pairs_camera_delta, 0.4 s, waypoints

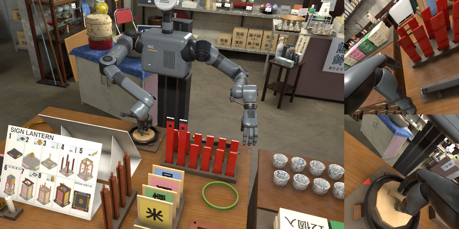R -155 88 1564, -5 84 54, 25 -51 82, 27, tips 16 25 124, 25 69 125, 6 68 125, -13 41 64. L 364 107 1450, -4 85 52, 2 -52 85, 96, tips 17 13 122, 29 -106 123, 6 -107 125, -18 -107 121. Base. Camera 938, 4 -86 -51

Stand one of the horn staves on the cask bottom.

R: position x=-1 y=-1 z=-1 grip=-1 thumb thumb_x=+0 thumb_y=+0 thumb_z=+0 index index_x=+0 index_y=-1 index_z=+0 middle middle_x=+0 middle_y=+0 middle_z=+0 ring ring_x=+0 ring_y=-1 ring_z=+2 | L: position x=+0 y=+0 z=+0 | base forward=+0 left=+0 turn_left=+0.0
